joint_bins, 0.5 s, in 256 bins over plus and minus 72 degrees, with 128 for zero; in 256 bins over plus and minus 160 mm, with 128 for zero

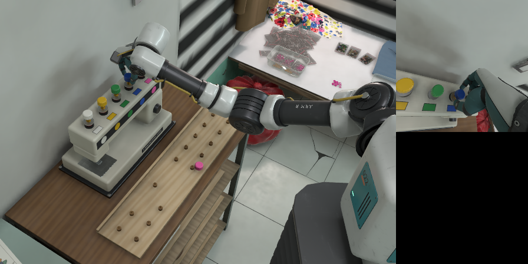R joints 46 29 65 -1 -82 35, 580 -548 264, 0 0 -100, 63 -78 0, 17, tips 16 24 124, 15 68 125, 6 44 67, -10 41 59, -22 40 54. Torso joints 390. Base. Camera 439 494 1207, -5 -66 -75, -100 0 7

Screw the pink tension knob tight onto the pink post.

110 135 166 139 106 135 28 128 133 127 129 124 127 128 127 130 128 128 132 129 128 129 128 128 128 128
